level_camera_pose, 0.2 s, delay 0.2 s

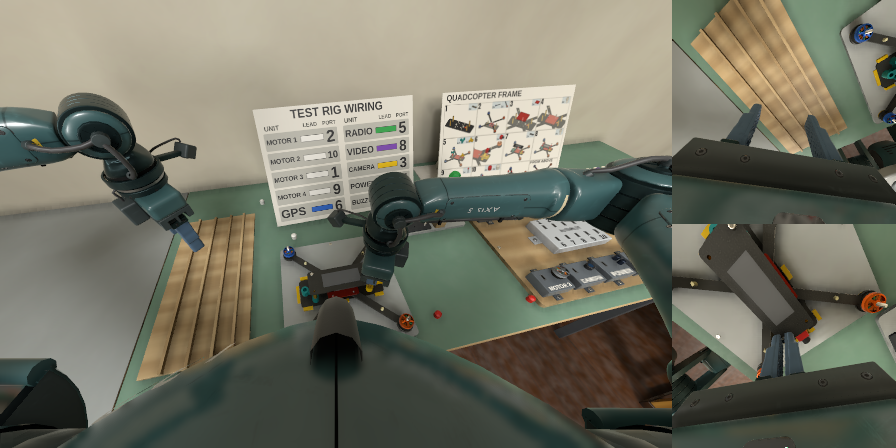R 75 412 227, -1 100 1, 25 -1 97, 5. L -286 330 269, 0 100 1, 81 1 -59, 62. Base. Head 0 48. Camera 479, 0 74 67, 100 0 0
R519603307499600501525499597005 L429582317500600501581501441062 B500500500 E500500

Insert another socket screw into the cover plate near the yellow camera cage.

R519603307500600502585499552000
